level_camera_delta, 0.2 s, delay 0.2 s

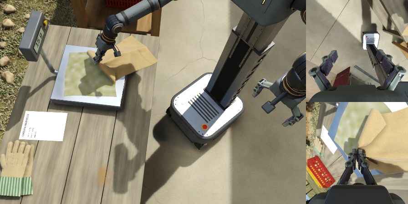R -229 1189 764, -43 85 -30, 65 52 56, 3. L 377 751 329, 0 100 0, -63 0 78, 106. Camera 2098, 4 91 42, 100 -4 0

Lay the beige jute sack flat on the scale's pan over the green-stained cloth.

R495498496499500501503 L501500501
